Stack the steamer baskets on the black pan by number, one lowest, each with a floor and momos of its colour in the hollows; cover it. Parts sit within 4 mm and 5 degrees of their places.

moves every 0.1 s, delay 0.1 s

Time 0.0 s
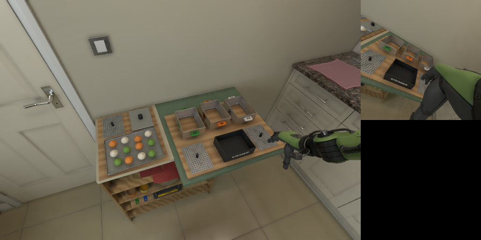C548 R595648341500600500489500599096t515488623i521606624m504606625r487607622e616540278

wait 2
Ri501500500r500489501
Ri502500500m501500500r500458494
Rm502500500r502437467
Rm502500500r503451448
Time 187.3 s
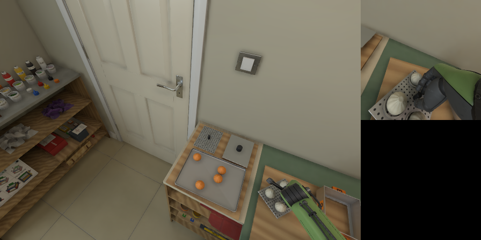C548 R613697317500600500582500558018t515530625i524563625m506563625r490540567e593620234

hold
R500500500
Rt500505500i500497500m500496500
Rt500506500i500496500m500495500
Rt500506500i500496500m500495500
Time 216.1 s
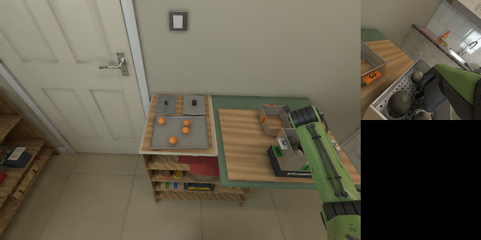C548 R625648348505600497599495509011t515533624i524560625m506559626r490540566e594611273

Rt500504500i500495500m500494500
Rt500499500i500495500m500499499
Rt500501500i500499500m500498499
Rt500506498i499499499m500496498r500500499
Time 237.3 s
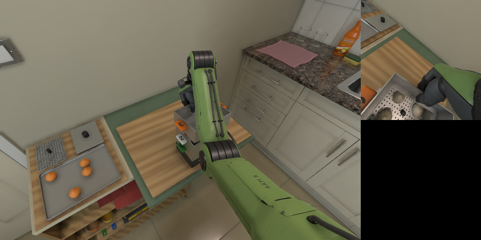C548 R511624378524594475450534579000t514540624i523554626m506555625r490543556e526601309

R504507508500501499500
R502507505
R501507502
R501507500
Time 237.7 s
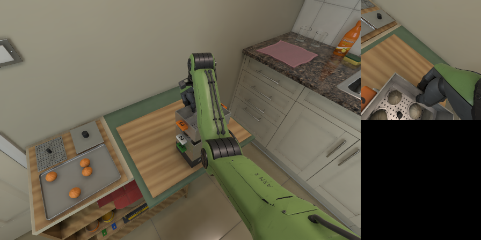C548 R512628381524594475451534580000t514540624i523554626m506555625r490543556e526600309

R501506499
R501505500
R500503501
R501501502
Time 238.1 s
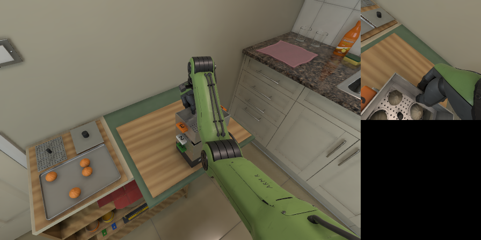C548 R512630381525594475451535580000t514540624i523554626m506555625r490543556e526601309

R501500502
R501499503
R501499503t501513496i499491496
hold
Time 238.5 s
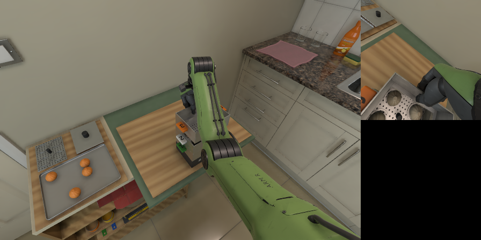C548 R513630382525594475451535580000t514540625i524554625m506555625r490543556e527600309

R501499501500500500500
R501500500502500500500
R501502499503500500500
R501503498503500500500
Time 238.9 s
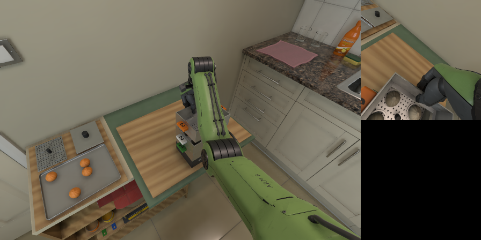C548 R513631382524594478451532581000t514540625i524554625m506555625r490543556e527602308

R501502498503500501500
R500503497504500501500
R500503497505500501500
R500501498
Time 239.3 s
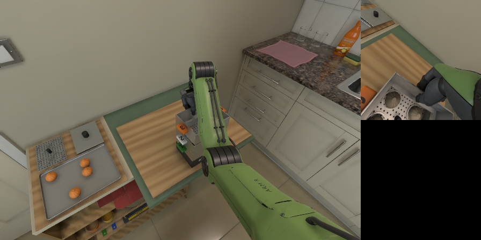C548 R513632381523596483451527583000t514540625i525554625m506555625r490543556e527606305

R500500499502500500500
hold
hold
hold
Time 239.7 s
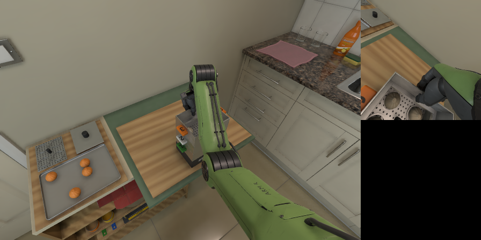C548 R513632381523596485450525583000t514540625i524554625m506555625r490543556e527607304

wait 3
Rt501510496i498493497m500496498
Rt500504499i499498499m500499499
Rt500499500i500501500m500501500
Rt500498500i500502500m500502500
Rt500497500i500503500m500503500
R500500500500500500500t500496500i500504500m500504500
Rt500492500i500507500m500507500r500498504
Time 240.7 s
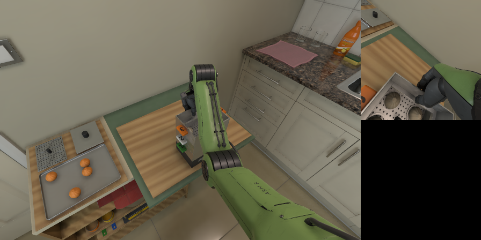C548 R513632381523596485450525583007t514536625i524558625m506558625r490543556e527607305

Rm500505500r500497506
Rr500498508
Ri499501500
R499499500r500500504
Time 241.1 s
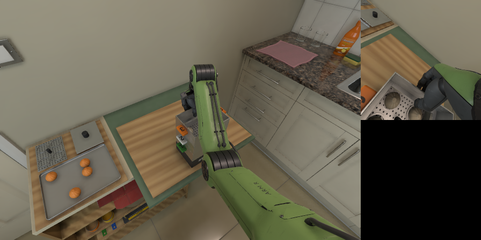C548 R513632381523596485450525583018t514530625i524563625m506563625r490540564e527607305

R499495500
R500490500
R500481500
R500474500
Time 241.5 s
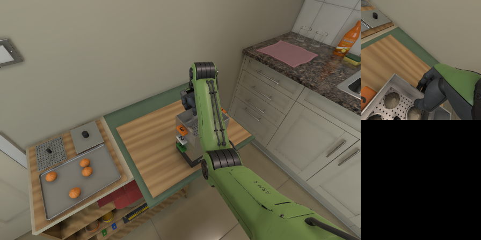C548 R513628381523596485450525583018t514530625i523563625m506563625r490540566e527606306

R500468500
R500468500
R499475500
R499485500
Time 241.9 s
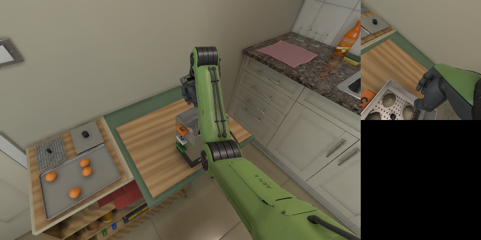C548 R513616381523596485450525583018t514530625i523563625m506563625r490540566e526600310

R500493500
hold
hold
hold
B500500503
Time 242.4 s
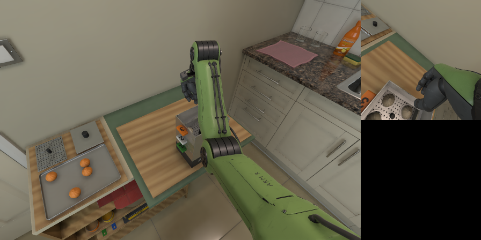C548 R513614381523596485450525583018t514530625i523563625m506563625r490540566e526599310

B500500511
B500500523
R498500500 B500500536
B500500548
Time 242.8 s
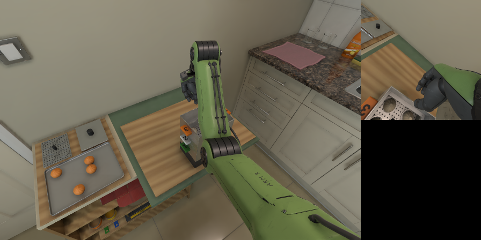C548 R512614381523596485450525583018t514530625i523563625m506563625r490540566e526599310

B500500558
R499500500 B500500566
B500500572
B500500577
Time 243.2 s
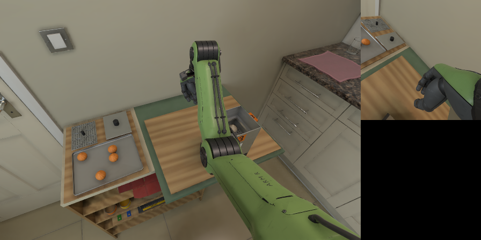C548 R512614381522596485450525583018t514530625i523563625m506563625r490540566e528599309

R499500500 B500500580
B500500581
B500500579
B500500575
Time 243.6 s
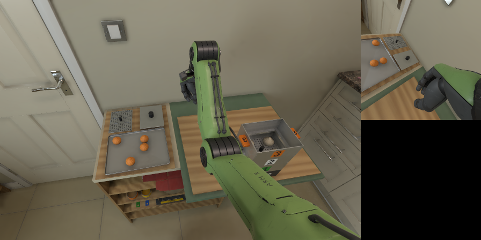C548 R512614381522596485450525583018t514530625i523563625m506563625r490540566e526599310

B500500569
B500500562
B500500553
B500500543
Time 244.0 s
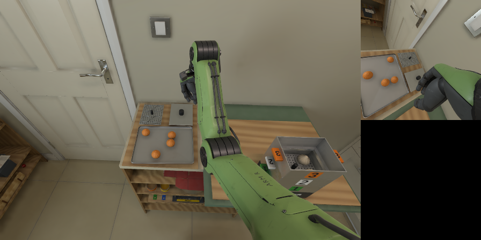C548 R512614381523596485450525583018t514530625i523563625m506563625r490540566e526599310

R501499499 B500500531
B500500519
R501500499 B501500508
R501500500 B507500511
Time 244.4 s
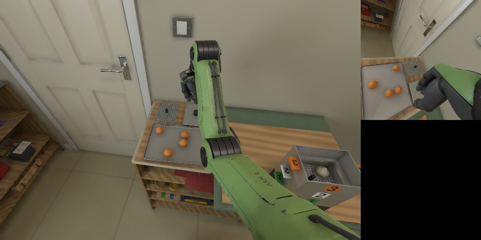C548 R512614381523596485450525583018t514530625i523563625m506563625r490540566e526599310

B517500525
R498501502 B528501542
B536502556
R497503504 B543503566
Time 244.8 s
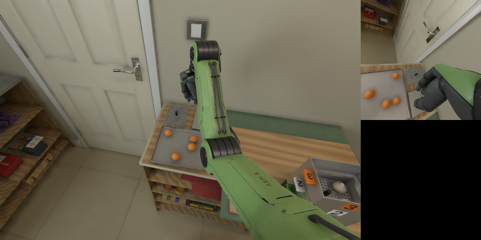C548 R512614381522596485450525583018t514530625i523563625m506563625r490540566e528600307

B547503570
R499499500 B548503571
B545503568
B540503562
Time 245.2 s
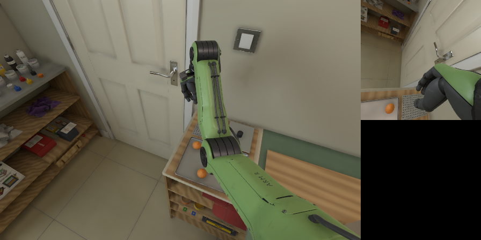C548 R512614381522596485450525583018t514530625i523563625m506563625r490540566e526599310

B534502551
B525501537
R501498497 B514501520
R502498497
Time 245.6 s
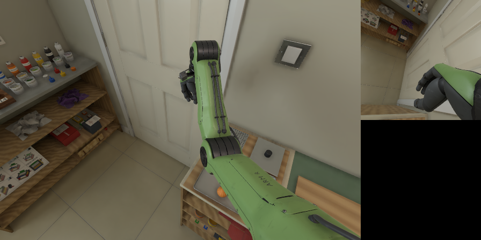C548 R512614381523596484450525583018t514530625i523563625m506563625r490540566e526599309

R503498496
hold
hold
hold
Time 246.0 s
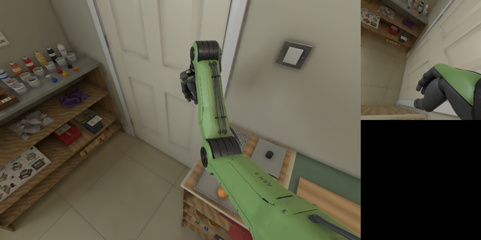C548 R513614381523596485450525583018t514530625i523563625m506563625r490540566e526600311

hold
hold
hold
R503504497500502501500t501493499i500507500m500507500
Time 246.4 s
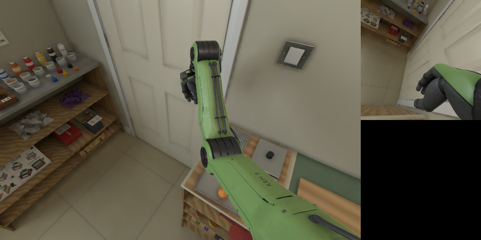C548 R513614381523596485451525583019t514529625i523564625m506564625r490540566e526600310

R506510495501505501500t501486499i500514500m500514500
R513519489501509502500
R518526484502513503500t500493500
R523533480503516504500
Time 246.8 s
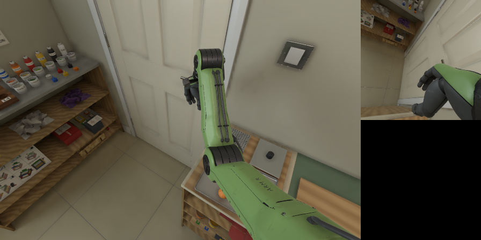C548 R517621377518597484460522589045t515517624i523577625m506577625r490540566e530608304

R525536478504517504500
R526538477505518504500
R527539476505518503500
R527540475505517503500
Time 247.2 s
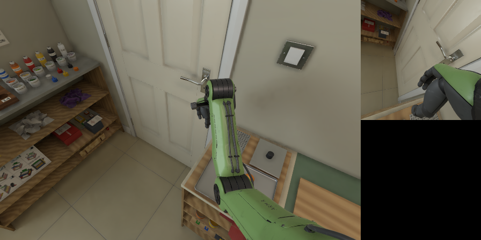C548 R527637368509599487484514598046t515516624i523577625m506577625r490540566e538623289

R528540475505516503500
R528541475506515503500
R527541475506514502500
R525538476505512502500
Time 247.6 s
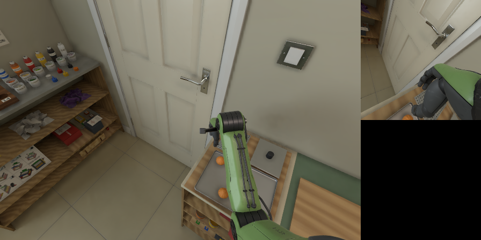C548 R538654357502600495505505600046t515516624i523577625m506577625r490540566e548633269

R523534479505510502500
R517525485504507501500
R511516490502504501500
R505507496
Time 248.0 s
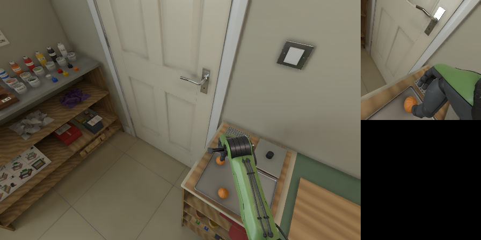C548 R546665351500600500516500599046t515516624i523577625m506577625r490540566e555635257

hold
hold
R500506500500499500500
R500514500
R500521500500498500500
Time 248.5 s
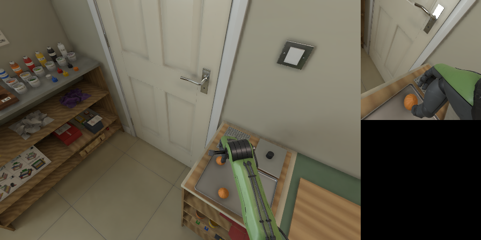C548 R546667350500600500516500599046t515516624i523577625m506577625r490540566e555636255

R500523500
R500521500500498500500
R500516500
R500509500
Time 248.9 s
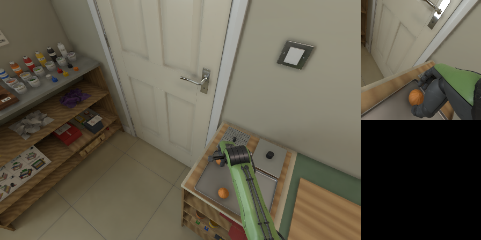C548 R546676350500600500514500599046t515516624i523577625m506577625r490540566e555636254

hold
hold
Rt500505500i500496500m500496500
Ri500495500m500495500
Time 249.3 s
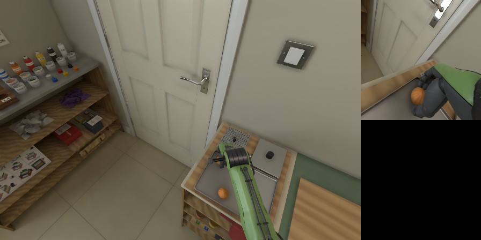C548 R546678350500600500513500599044t515517624i523576625m506576625r490540566e555636254

Rt500505500i500495500m500495500
Rt500501500i500495500m500495500
Rt500502500i500499500m500499500
Rt500505499r500500498
Rt500507499i500499499m500499499r500500497
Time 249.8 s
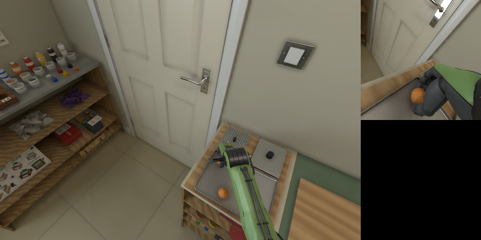C548 R546678350500600500513500599038t515519624i524572625m506572625r490540566e555636254

Rr500500497
Rt500504500i500497500m500497500r500500497
Rm500497500r500501498
hold
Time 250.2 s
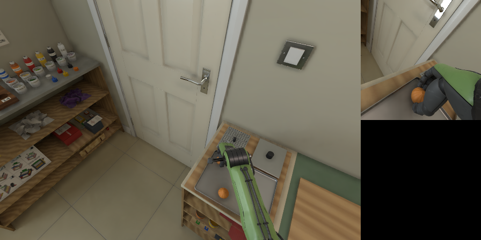C548 R546678350500600500513500599036t515521624i524572625m507572625r490541562e555636254

R500499500
R500493500
R500486500500501500500
R501479502
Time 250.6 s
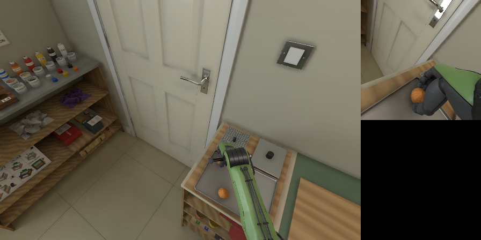C548 R546676350500600500514500599035t515521625i524572626m507572626r490541561e555636254

R503476506500502500500
R509479518500504500500
R515485531500506500500t501505499i500497499m500497499
R521492543500507500500
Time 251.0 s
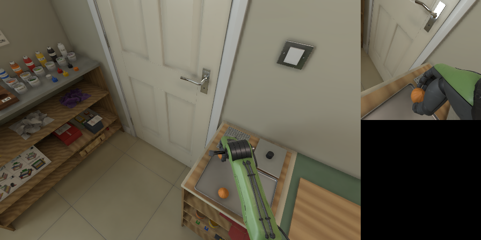C548 R549667356501600500518499598035t515521625i524571626m507572625r490541561e557634262

R525497549500508500500
R526499551500507500500
R527500551500507500500
R526500548500506500500
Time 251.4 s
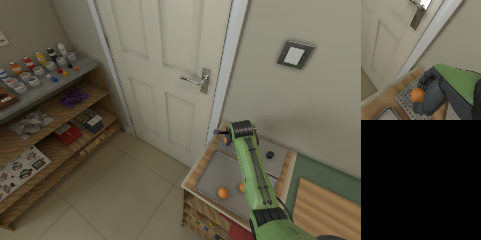C548 R560666378500600499530500595034t515522624i524571625m507571625r490541561e558625282

R523500543500504500500
R517499532501503500500
R511499519
R506500508
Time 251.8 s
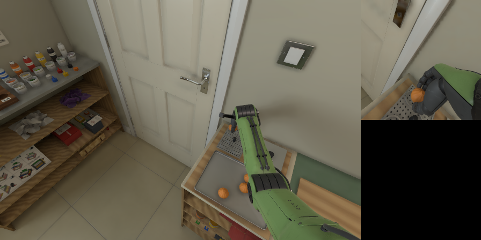C548 R567666392500600499535501594033t515522624i524571625m507571625r490541561e558616295

hold
hold
hold
R500504500
